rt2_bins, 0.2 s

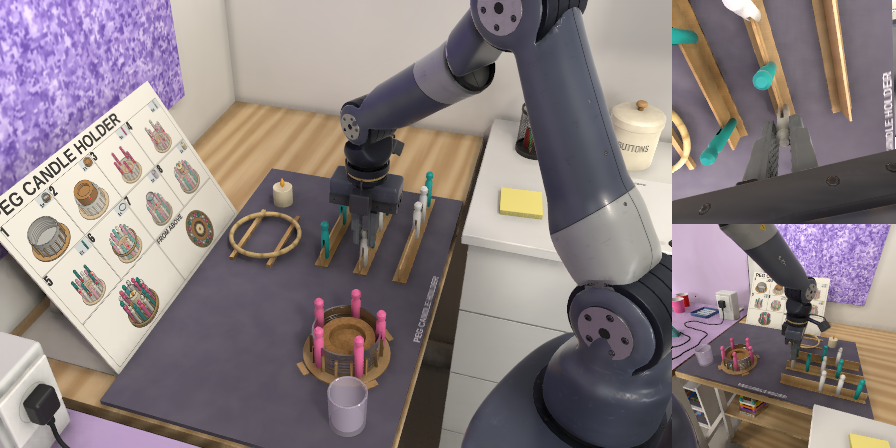R 505 -40 874, 1 1 -100, -89 -45 -1, 13. Base. Camera -78 623 1567, 56 -57 -60, -72 -70 -1

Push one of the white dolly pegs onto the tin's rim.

0 128 128 137 128 128 127 232 128 128 128
